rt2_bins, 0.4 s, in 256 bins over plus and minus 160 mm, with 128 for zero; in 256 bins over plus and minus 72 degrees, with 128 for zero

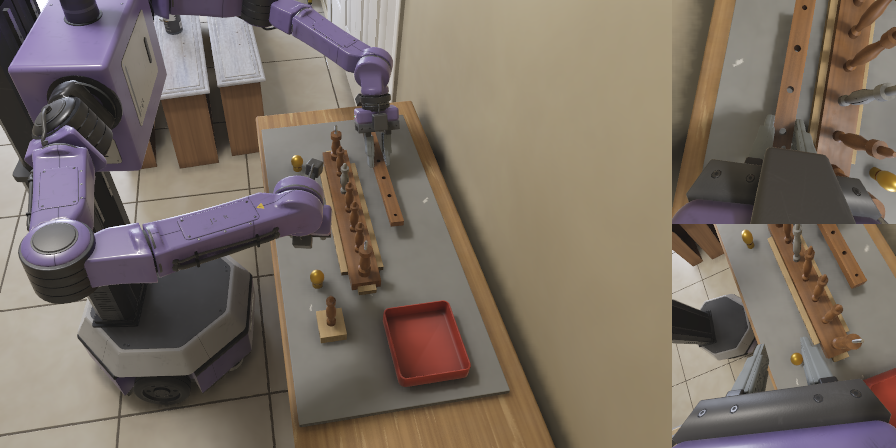R 458 -305 157, 5 50 -86, 100 -9 0, 46. L 621 -12 64, 6 -47 -88, -99 -13 0, 28. Base. Camera 487 -1022 988, 2 66 -75, 100 -3 0

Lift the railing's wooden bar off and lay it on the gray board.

0 128 128 128 128 128 128 130 127 128 113 128 128 128 207 128 128 128
